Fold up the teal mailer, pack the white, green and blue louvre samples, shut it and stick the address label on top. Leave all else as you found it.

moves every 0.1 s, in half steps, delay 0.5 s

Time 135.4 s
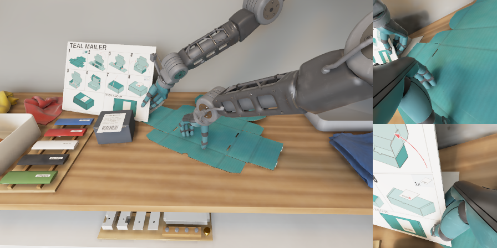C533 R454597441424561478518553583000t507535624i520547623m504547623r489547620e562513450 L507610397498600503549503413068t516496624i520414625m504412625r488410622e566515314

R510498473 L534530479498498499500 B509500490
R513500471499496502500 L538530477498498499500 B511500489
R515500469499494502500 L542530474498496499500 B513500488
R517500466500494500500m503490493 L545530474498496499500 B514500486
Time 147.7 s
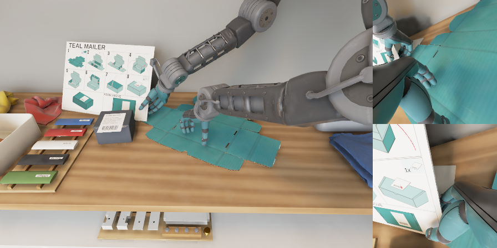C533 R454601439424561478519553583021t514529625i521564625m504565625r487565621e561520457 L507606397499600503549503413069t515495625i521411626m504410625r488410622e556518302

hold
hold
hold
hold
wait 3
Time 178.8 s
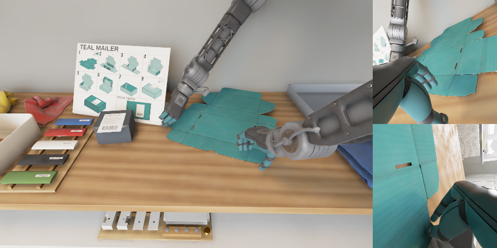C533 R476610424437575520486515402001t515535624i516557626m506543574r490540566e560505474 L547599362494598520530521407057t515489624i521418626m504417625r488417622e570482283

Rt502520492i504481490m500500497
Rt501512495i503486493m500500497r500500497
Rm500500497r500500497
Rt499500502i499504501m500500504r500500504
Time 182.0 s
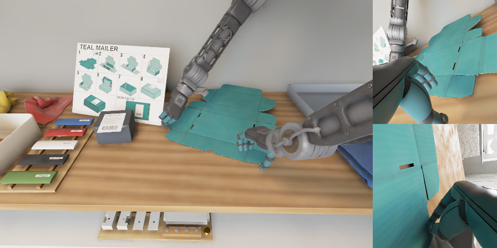C533 R476610424437575520486514402000t515540622i518552625m506544567r490542560e559505474 L547599362494598520530521407057t515489624i521418626m504417625r488417622e570482283

Rt502514495i502488495
Rt504527488i505475487m500500499r500500499
Rt504532483i505469481m500500497r500500498
Rr500501497
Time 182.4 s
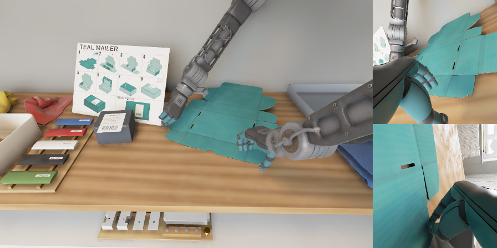C533 R476610424437575520486514402000t515540622i518552625m506544568r490542561e559505474 L547599362494598520530521407057t515489624i521418626m504417625r488417622e570482283

Rm500500497
Rt507530484i507469481m500501498r500501498
Rm500501498r500501498
R497500501t507531484
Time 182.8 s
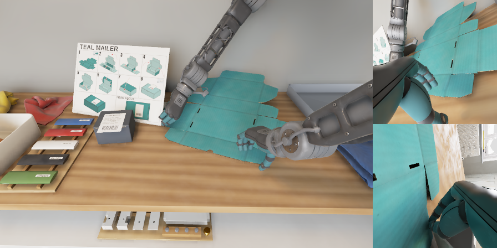C533 R476610424437575520486515402000t513544622i517552625m506544567r490542560e559505474 L547599362494598520530521407057t515489624i521418626m504417625r488417622e570482283

hold
R500496500i507469481
R500496500
Rt509529484
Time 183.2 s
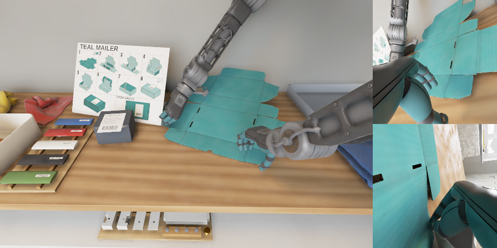C533 R476610424437575520486515402000t512545622i517551624m506545564r490543557e559505474 L547599362494598520530521407057t515489624i521418626m504417625r488417622e570482283

hold
hold
Rt509526485i506471482m500500499r500500499
R500498500t508518491i505479489m500501497r500501498
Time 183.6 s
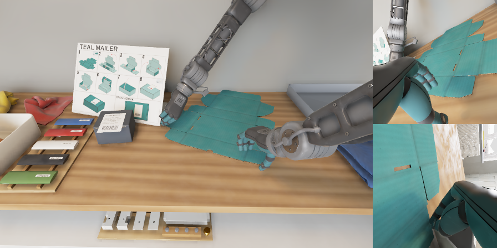C533 R476609424437575520486515402000t510547622i517551624m506545563r490544556e559505474 L547599362494598520530521407057t515489624i521418626m504417625r488417622e570482283

R500496500t506510495i503487494
R500496500t506504498i503493498r500501498
R501494503t504501498i502496498m500499501r500499500
R504490505t502492501i497503501m500497507r500497505
R506486509t502485502i497512502m500499509r500495508 L500500500
R507486507t502486502i498512502m500499511r500498510
R508488505t501487502i498513502r500500508
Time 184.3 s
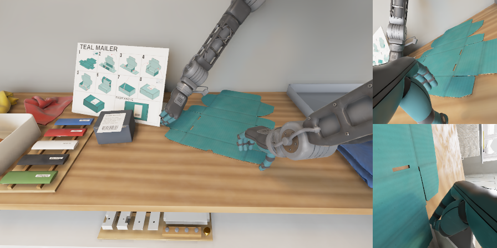C533 R476609424437575520486515402000t511547621i521550624m506546561r490544554e559504475 L547599362494598520530521407057t515489624i521418626m504417625r488417622e570482283

R507490507t501494501i498506500m500500505
R506488506t501494501i498506500r500500502
R506488506t501498500i498502499
R506488506t501495500i499506499
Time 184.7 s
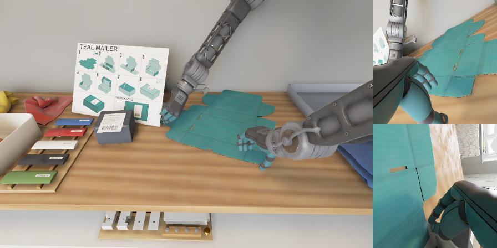C533 R477607425437575520486515402000t513537622i519556626m506544568r490540560e559502479 L547599362494598520530521407057t515489624i521418626m504417625r488417622e570482283

R505488508
R504492505
Ri499501500
Rt500500501
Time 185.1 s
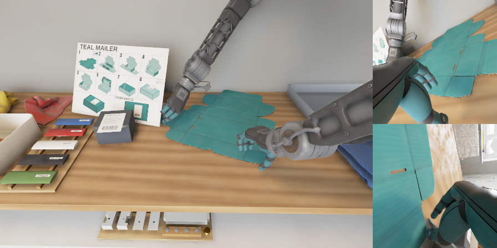C533 R478604426437575520486515402013t514527624i516566626m506544574r490540566e559501483 L547599362494598520530521407057t515489624i521418626m504417625r488417622e570482283

hold
L500498500t500502500i500498500m500499500r500499500
R503492488495506497500 L498484499496504500500
R509486475488514493500 L495468497493508500500t500501500i500499500e469476471
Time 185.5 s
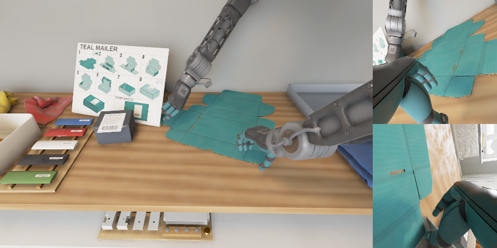C533 R479602428437575520486515402019t515523624i516571625m506544574r490540566e560500485 L547599362494598520530521407057t515489624i521418626m504417625r488417622e570482283

R505488477489512495500 L496472495494506499500e463480472
R502496489495506497500 L499488497e473490483
L502498501e483500494
R499498502500500500500 Le486502496
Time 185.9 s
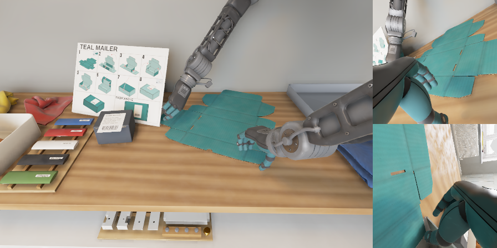C533 R480602427438576520485513402019t515523625i515571625m506544574r490540566e560500485 L547598362494598519529520406059t515490624i521416626m504416625r488416622e569481282

R500500500
Le484502495
hold
Le480502495
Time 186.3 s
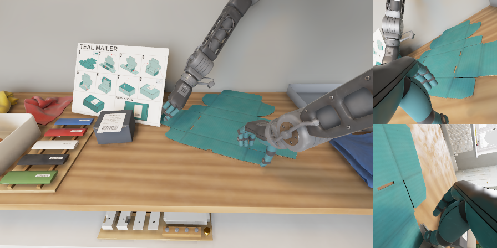C533 R480600424441579520479509403019t515524625i515571625m506544574r490540566e560500485 L547594361495599516527517405059t515490624i521416626m504416625r488416622e563478278

Le478502493
Le475502494
Le477502495
Le474502493
